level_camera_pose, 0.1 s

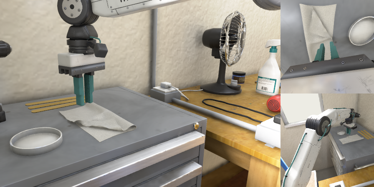R -142 187 598, 0 100 0, -58 0 -82, 19. Camera 1227, 0 27 96, 100 -1 0
R465547399500600500442500418019

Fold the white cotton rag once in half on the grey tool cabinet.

R470542401500600500475500403020
